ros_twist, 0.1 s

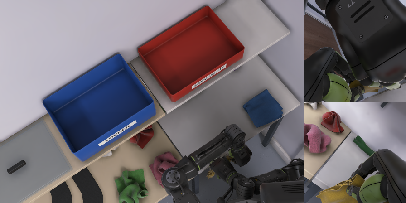R 342 23 110, 28 1 -96, 96 9 28, 0, tips 15 37 124, 20 52 126, 7 49 126, -13 47 122, -27 49 109. L 337 -72 112, 34 4 -94, 94 8 34, 0, tips 16 -33 123, 21 -47 125, 5 -46 125, -13 -47 122, -28 -49 109. Base. Camera 50 321 1932, 36 -13 -92, -55 -83 -10

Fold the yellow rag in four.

right_twist: {linear: {x: 0.002, y: -0.003, z: -0.124}, angular: {x: 0.00, y: 0.00, z: 0.00}}
right_gripper: {position: 0.000}
right_thumb: {thumb_x: 0.000, thumb_y: 0.000, thumb_z: 0.000}
right_index: {index_x: 0.000, index_y: 0.000, index_z: 0.000}
right_middle: {middle_x: 0.000, middle_y: 0.000, middle_z: 0.000}
right_ring: {ring_x: 0.000, ring_y: 0.000, ring_z: 0.000}
right_little: {little_x: 0.000, little_y: 0.000, little_z: 0.000}
left_twist: {linear: {x: -0.001, y: -0.006, z: -0.126}, angular: {x: 0.00, y: 0.00, z: 0.00}}
left_gripper: {position: 0.000}
left_thumb: {thumb_x: 0.000, thumb_y: 0.000, thumb_z: 0.000}
left_index: {index_x: 0.000, index_y: 0.000, index_z: 0.000}
left_middle: {middle_x: 0.000, middle_y: 0.000, middle_z: 0.000}
left_ring: {ring_x: 0.000, ring_y: 0.000, ring_z: 0.000}
left_little: {little_x: 0.000, little_y: 0.000, little_z: 0.000}
cmd_vel: {linear: {x: 0.000, y: 0.000}, angular: {z: 0.00}}
